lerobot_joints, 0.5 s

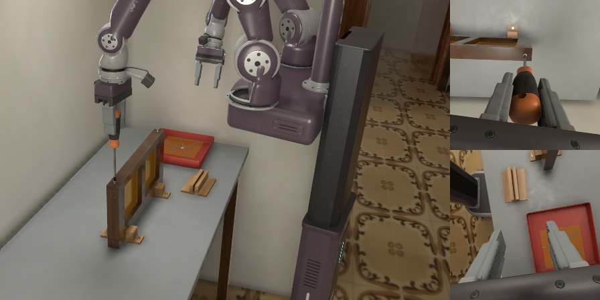R joints 27 42 15 103 30 41 25, 387 -272 313, -8 42 -91, 98 19 0, 57. L joints 22 15 32 105 0 29 -19, 372 316 372, -1 0 -100, -5 100 0, 33. Torso joints 935. Base. Camera -326 1354 928, 32 -84 -44, -92 -39 8
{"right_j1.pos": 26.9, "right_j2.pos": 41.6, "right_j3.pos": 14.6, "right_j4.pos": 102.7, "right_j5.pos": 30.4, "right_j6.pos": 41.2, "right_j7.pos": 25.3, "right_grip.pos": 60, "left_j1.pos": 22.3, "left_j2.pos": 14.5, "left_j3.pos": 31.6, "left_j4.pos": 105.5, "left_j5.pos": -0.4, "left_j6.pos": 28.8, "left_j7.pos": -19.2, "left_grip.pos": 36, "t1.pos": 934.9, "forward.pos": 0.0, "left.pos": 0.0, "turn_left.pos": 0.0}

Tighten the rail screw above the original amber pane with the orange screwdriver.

{"right_j1.pos": 26.9, "right_j2.pos": 41.6, "right_j3.pos": 14.6, "right_j4.pos": 102.8, "right_j5.pos": 30.4, "right_j6.pos": 41.2, "right_j7.pos": 25.3, "right_grip.pos": 60, "left_j1.pos": 22.4, "left_j2.pos": 14.5, "left_j3.pos": 31.8, "left_j4.pos": 105.7, "left_j5.pos": -0.7, "left_j6.pos": 27.9, "left_j7.pos": -87.8, "left_grip.pos": 0, "t1.pos": 934.7, "forward.pos": 0.1, "left.pos": -0.1, "turn_left.pos": 0.0}
